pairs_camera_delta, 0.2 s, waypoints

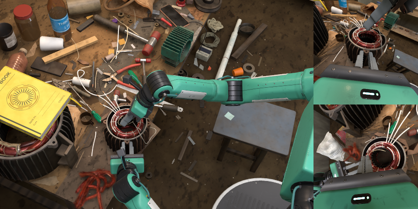R -114 61 1343, -59 61 54, 16 -56 81, 1. L -106 148 1360, -7 -55 84, 100 -3 6, 16. Camera 1339, 3 -55 -83

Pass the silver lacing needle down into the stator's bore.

R: position x=-2 y=+1 z=+8 rotation rx=-4.1 ry=+7.8 rz=+0.6 grip=-1 | L: position x=+1 y=+0 z=+2 rotation rx=+0.0 ry=+0.0 rz=+0.0 grip=-6
